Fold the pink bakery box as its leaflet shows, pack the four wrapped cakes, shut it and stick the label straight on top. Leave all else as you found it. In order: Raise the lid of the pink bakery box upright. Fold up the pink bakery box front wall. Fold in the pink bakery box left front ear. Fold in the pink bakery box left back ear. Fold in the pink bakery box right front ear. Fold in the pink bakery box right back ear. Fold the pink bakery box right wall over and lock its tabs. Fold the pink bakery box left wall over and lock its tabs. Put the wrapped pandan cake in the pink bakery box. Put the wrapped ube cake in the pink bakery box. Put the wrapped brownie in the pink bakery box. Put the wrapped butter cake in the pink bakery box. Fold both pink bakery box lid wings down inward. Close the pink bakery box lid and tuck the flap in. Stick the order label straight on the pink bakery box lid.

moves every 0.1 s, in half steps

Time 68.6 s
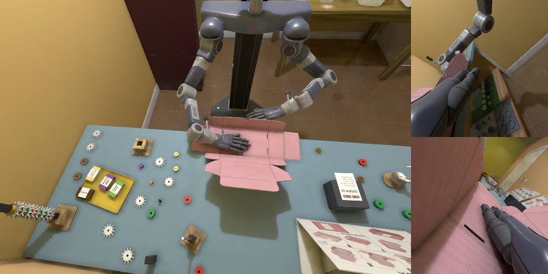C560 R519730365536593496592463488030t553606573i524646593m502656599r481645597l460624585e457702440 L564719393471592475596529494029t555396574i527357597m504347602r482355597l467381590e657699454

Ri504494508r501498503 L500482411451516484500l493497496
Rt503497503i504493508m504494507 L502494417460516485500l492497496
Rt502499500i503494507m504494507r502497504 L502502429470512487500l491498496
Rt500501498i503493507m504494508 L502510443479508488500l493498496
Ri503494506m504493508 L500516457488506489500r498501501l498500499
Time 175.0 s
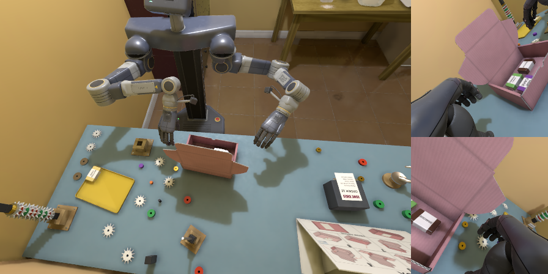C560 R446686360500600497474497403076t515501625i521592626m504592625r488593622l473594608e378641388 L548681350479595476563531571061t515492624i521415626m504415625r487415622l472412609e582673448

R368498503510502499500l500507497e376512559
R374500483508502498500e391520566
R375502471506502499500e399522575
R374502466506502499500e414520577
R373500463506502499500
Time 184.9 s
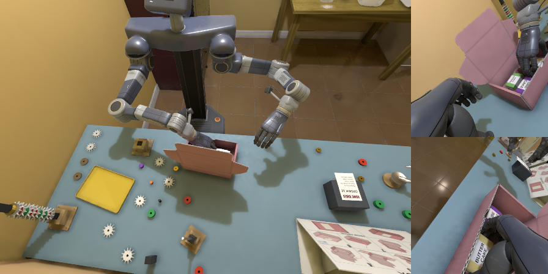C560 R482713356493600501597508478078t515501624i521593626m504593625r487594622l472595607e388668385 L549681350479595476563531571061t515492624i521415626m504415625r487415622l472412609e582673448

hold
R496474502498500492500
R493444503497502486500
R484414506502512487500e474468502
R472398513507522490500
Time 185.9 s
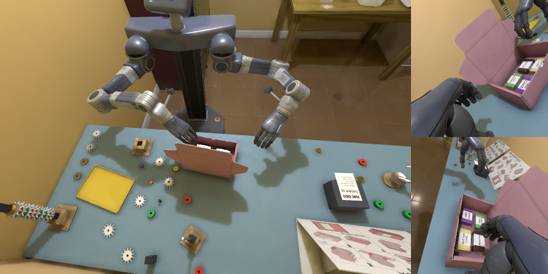C560 R462684360514599508582493443073t515504624i521592626m504591625r487592622l473590609e365660393 L548681350479595477563531571061t515492624i521415626m504415625r487415622l472412609e582673448

R393476508503532488500t500513500i499493500m500495500r500495500l499500500e413516565
R381478505502532487500t500502500i500496500l500499500e411524580
R371482503501532488500t500502500i500496500m500495500r500495500l500496501e417530591
R359486502499532487500t500499500i500501500m500499500r500496500e423538607
R349490500496532488500t500508500i500497500m500499500r500496500l500496500e430544622
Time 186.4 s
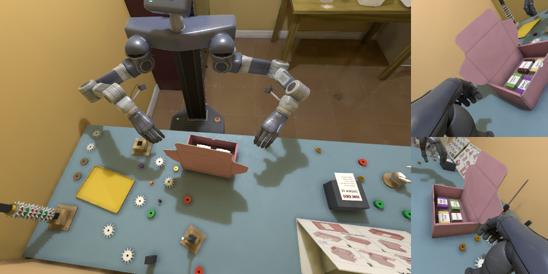C560 R427679361528596501559484421063t515509625i521588626m504587625r487586622l472588609e341668417 L548681350479595476563531571061t515492624i521415626m504415625r487415622l472412609e582673448

R334492497493532488500t500502500i500498500m500497500r500497500l500497500e450550625
R337496495492530490500t500503500i500496500m500495500r500496500l500496500e469550614
R398498497496518495500i500496500m500495500
R467500499500506500500i500496500m500496500
R498500499t500504500i500498500m500499500
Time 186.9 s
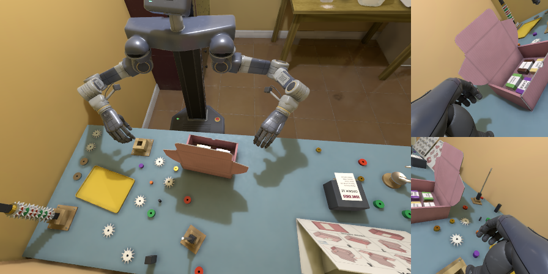C560 R400678359533594492542477412053t515513625i521582626m504581625r488581622l473583609e334678440 L548681350480595476563531571061t515492624i521415626m504415625r487415622l472412609e582673448

Rt501516498i500493499m500496499
Rt500499500i500499500m500499500
hold
Ri500502500 B500503499
Rt500496500m500501500 B498512495
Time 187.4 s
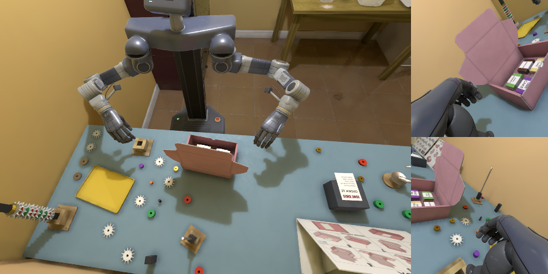C560 R400678359533594492542478412051t515514625i521580625m504580625r488581622l473583609e334677440 L549680350480595477563531571061t515492624i521415626m504415625r487415622l472412609e582673448

B496524490
B495536485
R509496504 B494547481
B494555478
B493559476
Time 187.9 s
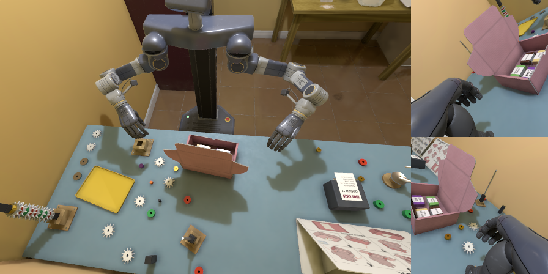C560 R417678365532594490536478410052t515513624i521580625m504580625r488581622l473583609e354677449 L565681345478595478568531567061t515492624i521415626m504415625r487415622l472412609e602673442

B493560476
B493560476
B493557477
B494550479
B495542482
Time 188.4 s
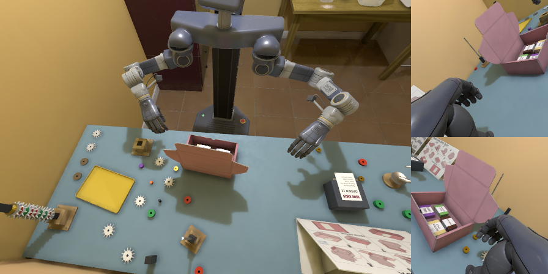C560 R440678370531594487528478407052t515513624i521580625m504580625r488581622l473583609e384677460 L585681338476595480573531561061t515492624i521415626m504415625r487415622l472412609e631673430

B496532487
B497520492
hold
R495500504498500499500
hold
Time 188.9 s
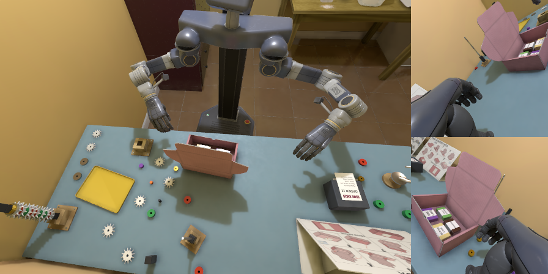C560 R444678371531594486526477406052t515513624i521580625m504580625r488581622l473583609e393678463 L588680336476595481575531559061t515492624i521415626m504415625r487415622l472412609e639673426

hold
hold
hold
hold
hold
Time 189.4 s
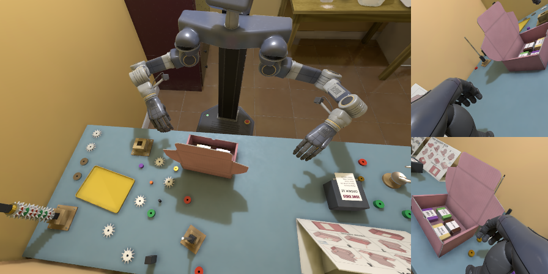C560 R444678371531594486526477406052t515513624i521580625m504580625r488581622l473583609e393678463 L588681336476595481574531559061t515492624i521415626m504415625r487415622l472412609e639673426

hold
Le488530485
Le477554470
Le468562464
Le463560461
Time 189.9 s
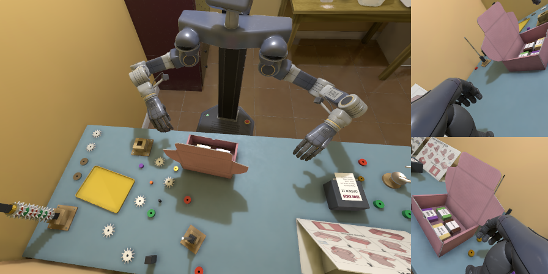C560 R444678371531594486526477406052t515513624i521580625m504580625r488581622l473583609e393678463 L588681336475595480574531559061t515492624i521415626m504415625r487415622l472412609e634683421

Le461554462
Le459548461
Le456542458
Le453538459
Le451532458
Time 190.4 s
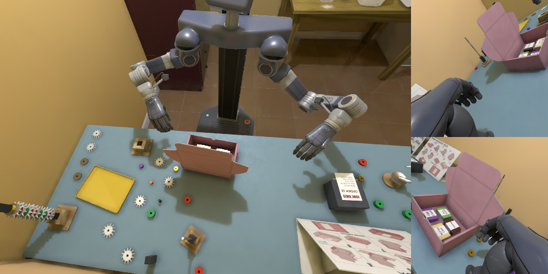C560 R444678371531594486526477406052t515513624i521580625m504580625r488581622l473583609e393678463 L588681336475595480574531559061t515492624i521415626m504415625r487415622l472412609e623696411

Le451528458
Le450522459
Le449518461
Le466510472
hold
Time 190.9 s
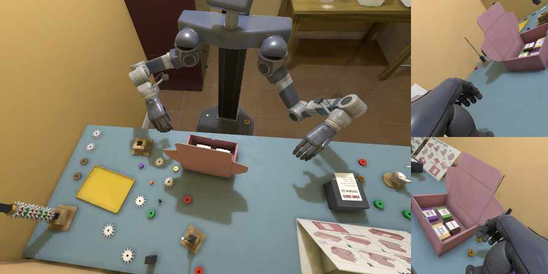C560 R444678371531594486526477406052t515513624i521580625m504580625r488581622l473583609e393678463 L588681336475595481574531559061t515492624i521415626m504415625r487415622l472412609e610702401

hold
hold
hold
hold
Re512532479
Re527562456
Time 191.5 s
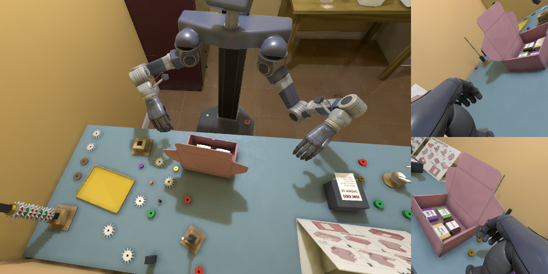C560 R444678372531594486526477406052t515513624i521580625m504580625r487581622l473583609e394680461 L588681336476595480574531559061t515492624i521415626m504415625r487415622l472412609e610702401

Re536570450
Re540564447
Re543558447 L501500503
Re546550446
Re548542446
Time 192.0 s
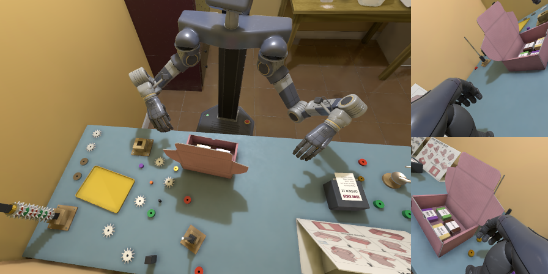C560 R444678371531594486526477406052t515513624i521580625m504580625r487581622l473583609e405698447 L588681336476595480574531559061t515492624i521415626m504415625r487415622l472412609e610702401

Re550536447
Re552532448
Re553526449
Re554520452
Re547514459
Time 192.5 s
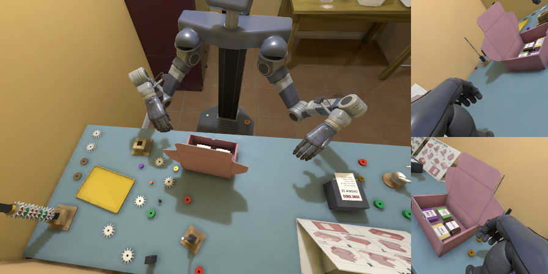C560 R444678371531594486526477406052t515513624i521580625m504580625r487581622l473583609e420706433 L588681336476595480574531559061t515492624i521415626m504415625r487415622l472412609e610702401

hold
hold
hold
R494496494503516481500e490502515 L477492499516484516500e508498506
R489494483508532462500e483506532 L454490493533468534500t500499500r500501500l500501500e514498514
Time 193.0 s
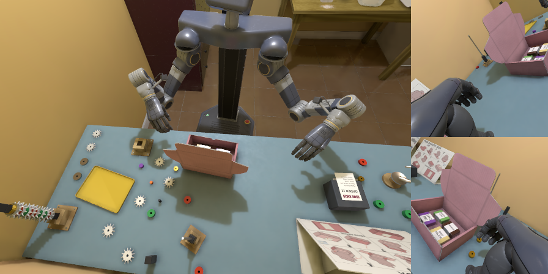C560 R444678370539591485516477404052t515513624i521580625m504580625r487581622l473583609e422707432 L585680336469594486566532568061t515492624i521415626m504415625r487415622l472412609e611702401

R488494482508536455500e496514528 L445490492538462540500i500501500m500501500e501506510
R488494485506536456500 L446490495536462543500i499500500m501500500l500502500e482518502
R488496485504536455500 L446490495532464546500t501495500i500502500m500502500
R489494483501536455500 L447490496529464546500t500498500i500502500m500502500r500501500
R491496484498536456500 L448492499528462548500t500495500i500503500
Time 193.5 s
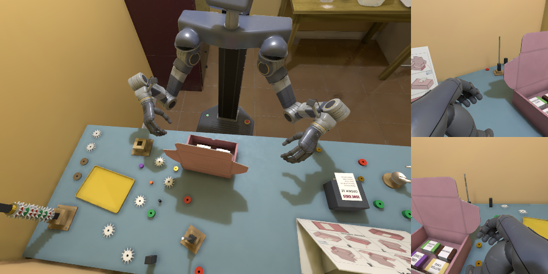C560 R442675364566568470473484405052t515513624i521580625m504580625r487581622l473583609e426713438 L568677334435576497524525594056t515488624i521417626m504417625r487416622l472414609e606707403

R490496486497534455500 L448494499525464548500t500500501m500502500r500502500l500501500
R490496486494534455500 L446494498522464551500t500501500
R493498486491534456500 L445494499520464552500t500500499r500502500l500502500
R494498487488534456500 L444494501518466553500t500500499i500501500m500501500
R494496487488532456500 L444494501515466553500r500502500
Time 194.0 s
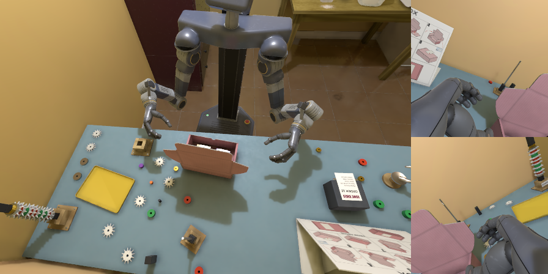C560 R440673359575533442440497420052t515513624i521580625m504580625r488581622l473583609e439723444 L552674333409538481483507598054t515488624i521419626m504418625r487418622l473417609e591720411

R496498485486532457500 L444496501511464555500t500495501i500503500m500502500l500501500
R497498486485530461500 L447496500507466550500t500499501i500501500m500501500
R499498494490518476500 L467496502503480531500
L489498502
hold
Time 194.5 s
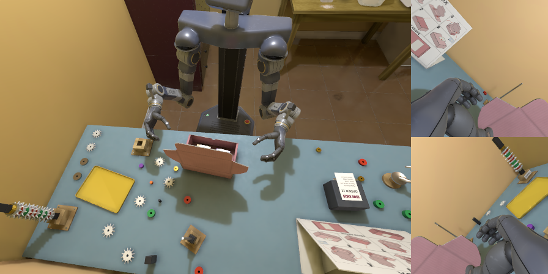C560 R439672356569511428427506432052t515513624i521580625m504580625r487581622l473583609e450728451 L543672332407511464464494593051t515486625i521420626m504419625r487419622l473417609e579728423

hold
hold
hold
R511500452500516500500 L470500463502486501500
R522500406500530500500 L439500426502474501500
R531498403500522500500 L430498424498480499500
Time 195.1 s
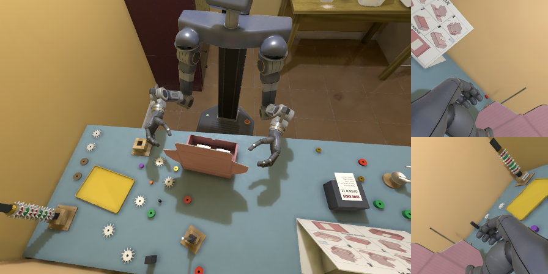C560 R441673345560511421420506440052t515513624i521580625m504580625r488581622l473583609e450727447 L537672323411511456455493589051t515486625i521420626m504419625r487419622l473417609e577727418

R531496422500510500500t500501500m500499500r500499500 L438496442497490501500t500499500i500501500m500501500
R532496445497506501500 L443496462499494502500t500500499e490486464
R537498462497506501500t500503500i500497500m500497500r500497500l500497500 L445498482500494500500t500498500i500503500m500503500r500503500l500503500
R542498477500506500500t500506500m500499500 L451496498500494500500t500495499i500503499
R542498487500508500500t500503500m500497500r500497500l500498500 L455498506500492500500t500497500i500503500m500503500r500503500l500504500
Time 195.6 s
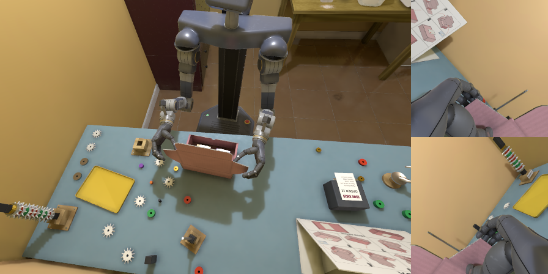C560 R450672330555511417416506446048t515516624i521578625m504578625r488579622l473581609e452725439 L521672314414511450449494586047t515484624i521422625m504422625r487421622l473420609e573724410

R537500496500518500500t500504500i500495500m500495500r500495500l500496500 L466500511500482500500t500496500i500505500m500505500r500505500l500505500
R528500504501530498500t500504500r500495500 L477500516500472500500i500501500m500501500r500506500l500502500
R525498509501540498500t500499500i500495500m500495500r500495500l500501500e531500490 L481498518500462500500t501488498i500506499m500503499r500506500l500502500
R526496508500544500500i500496500m500496500r500496500 L479498520500456500500t502478495i500510498m500505498l500503501
R526496505498542499500t501512498i500495499m500497499r500495500l501498500 L479496517499456502500t502474493i500513497m500507498l500505501
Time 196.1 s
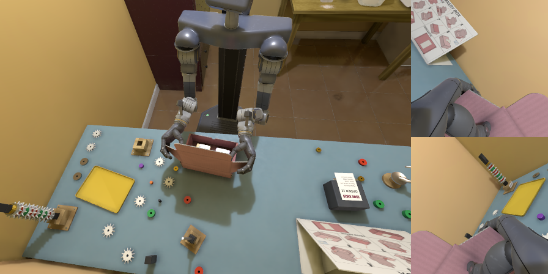C560 R456673330527512405404506473039t515518624i521573625m504572625r488572622l472583609e460725436 L516672316433512427426495567029t516472623i521429624m504427625r487429622l472420609e563725411

R524496504498536499500t502527493i500488497m500495498l501498500 L481496514499462502500t501482494i500510498l501504501
R513496506500522500500t503535489i500485496m500493498r500498500l501497500 L491498511501478503500t500490497i500509499m500507500r500506500
R504496508501506498500t502519494i500491498m500496499l500497500 L496498509t498519506i500492503m500500502r500501500l501500500
R496496509501490496500t498483506i500507503m500502502r500501500l500492500 L507498507503510502500i500492503l500505500
R488498511504478493500t497473508i500510504m500503502l500491500 L517496507507522504500r500498500l500507500
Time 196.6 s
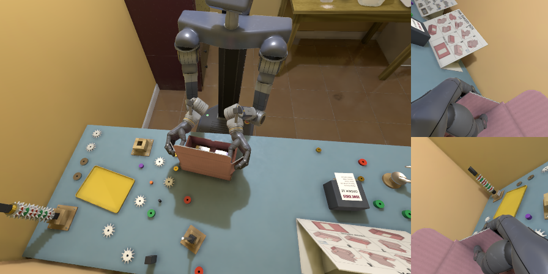C560 R458672331514511402401508486005t517544619i521562623m504566624r488569622l472578609e464724434 L515672318444511418417493556021t515468623i521432625m504432625r487431622l473423609e558724410

R478496514506466492500t497473506i500510503l500491500 L528494504508534506500i500498500l500508500
R472494517507456490500t499492501i500501500r500499500l501492500 L531492504510544507500t500501501i500502500m500501500r500501500l500507499
R471492519506452492500t500502500i500498499l501494500 L534492503511548505500t500499500i500503499e549498492
R472492517507448493500i500497499l500499500 L532494502509552504500t500499500
R474492514507450493500l500502500 L529494500508550503500l500498500
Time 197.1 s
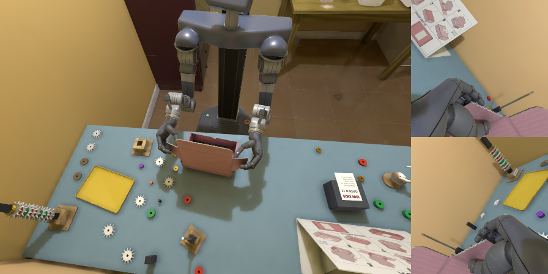C560 R452671336553514416416517449029t515524625i521569625m504568625r488569622l473567609e455724436 L522671320415514449447483583027t515474624i521432625m504432625r487431622l472433608e569724409

R486494510502468497500l500503500 L519494501504532501500l500497501e517490482
L505496503502512501500e500496493
hold
hold
hold
hold
